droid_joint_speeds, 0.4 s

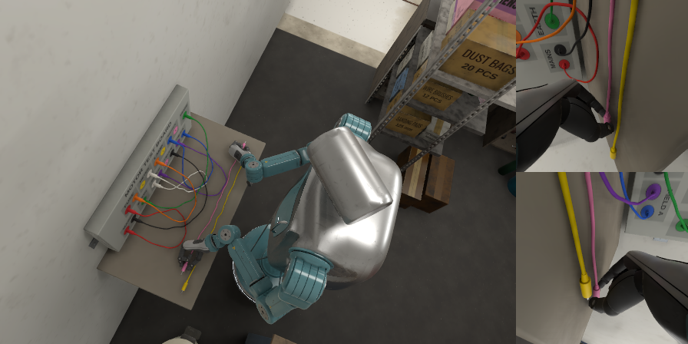R joints 6 18 -42 98 -46 -91 28, 382 -282 11, -4 -79 -62, 100 -5 1, 11, tips 14 28 124, 15 65 126, 7 43 74. L joints 0 13 -35 100 -52 -83 22, 380 275 11, 2 78 -62, -100 1 -1, 5, tips 14 -33 124, 15 -62 125, 7 -44 68. Torso joints 419. Base. Camera 225 421 1346, 3 -42 -91, -92 -37 14

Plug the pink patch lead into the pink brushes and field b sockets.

[0.00, -0.01, 0.00, -0.02, 0.00, 0.01, 0.01, 1.00, 0.000, 0.009, 0.000, 0.003, -0.014, -0.001, 0.000, 0.000, 0.000, 0.00, 0.00, 0.00, -0.02, 0.00, 0.01, 0.01, 1.00, 0.002, -0.030, -0.008, 0.003, 0.032, -0.009, 0.000, 0.000, -0.009, 0.000, 0.000, 0.000, 0.000]
